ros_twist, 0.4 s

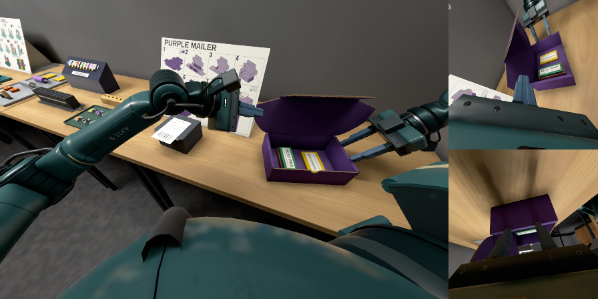R 279 -452 81, 22 61 -76, -94 34 0, 49. L 386 -188 188, 6 -91 -41, -63 28 -73, 0. Base. Head -16 48. Camera 103 -20 399, 65 -19 -74, -28 -96 0

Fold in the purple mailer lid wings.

right_twist: {linear: {x: 0.000, y: 0.000, z: 0.000}, angular: {x: 0.00, y: 0.00, z: 0.00}}
right_gripper: {position: 0.050}
left_twist: {linear: {x: 0.042, y: 0.039, z: -0.058}, angular: {x: 0.40, y: 0.55, z: 0.13}}
left_gripper: {position: 0.001}
cmd_vel: {linear: {x: 0.000, y: 0.000}, angular: {z: 0.000}}
head: {pan: 0.00, tilt: 0.00}
